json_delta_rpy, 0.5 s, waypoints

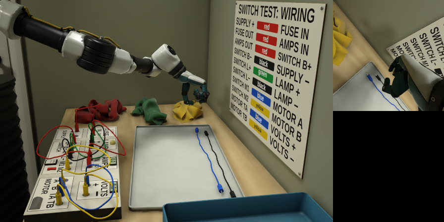R 329 -763 113, -19 -18 -97, 48 -88 7, 10, tips 18 29 107, 18 65 108, 6 44 74, -10 41 66, -22 39 60. Base. Camera -923 -917 503, 93 20 -31, 21 -98 0

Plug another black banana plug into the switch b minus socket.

{"arm": {"position": {"x": -40.1, "y": -50.9, "z": -69.1}, "rotation": {"roll": 12.7, "pitch": -15.4, "yaw": -11.2}, "thumb": {"thumb_x": 0.0, "thumb_y": 0.1, "thumb_z": 0.0}, "index": {"index_x": -0.1, "index_y": -0.3, "index_z": 0.0}, "middle": {"middle_x": -0.1, "middle_y": 0.3, "middle_z": 0.1}, "ring": {"ring_x": -0.1, "ring_y": 0.3, "ring_z": -0.9}, "little": {"little_x": 0.3, "little_y": 0.0, "little_z": 0.1}}, "base": {"forward": 0.1, "left": -0.2, "turn_left": 0.0}}
